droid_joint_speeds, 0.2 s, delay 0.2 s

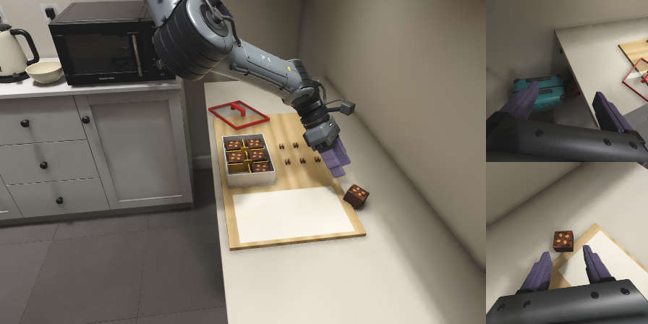R joints 4 52 -37 87 -15 -66 -73, 428 -520 101, 27 -56 -78, -80 -59 14, 55. L joints 21 66 -43 84 -36 14 -136, 523 385 221, 49 -54 -68, -74 -68 0, 94. Torso joints 652. Base. Camera -89 -1013 626, 36 71 -61, 89 -45 0

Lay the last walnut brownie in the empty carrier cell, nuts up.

[0.31, -0.23, -0.09, -0.59, 0.07, 0.08, -0.10, 0.42, 0.00, 0.00, 0.00, 0.00, 0.00, 0.00, 0.00, 0.00, 0.000, 0.000, 0.000, 0.00]
